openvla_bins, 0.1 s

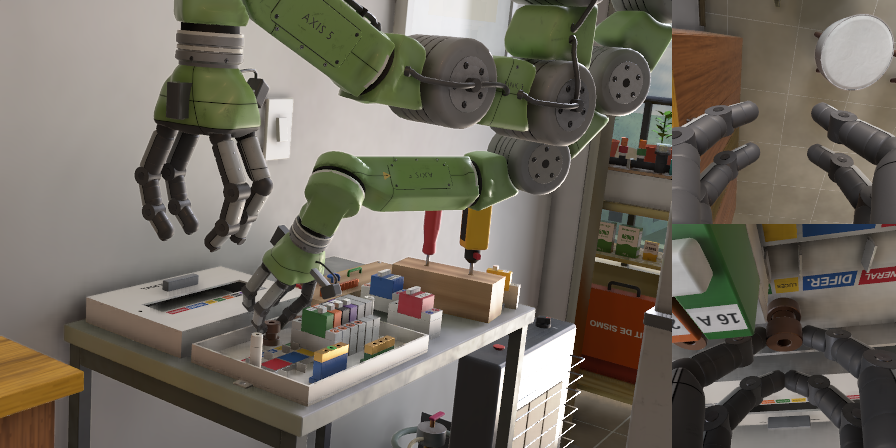R -106 138 1370, -43 76 48, -66 10 -75, 20, tips 18 -17 146, 18 19 146, -18 6 142, -18 -6 142. L -125 3 842, -7 97 21, 86 17 -47, 39, tips 18 28 146, 18 -27 146, -18 -27 146, -18 28 147. Base. Camera 1313, 8 -98 -21

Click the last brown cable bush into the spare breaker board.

128 129 128 128 128 128 11 128 128 128 128 128 128 128 128 128 128 128 128 128 128 128 128 128 128 78 128 128 128 128 128 128 128 128 128 128 128 128 128 128 128
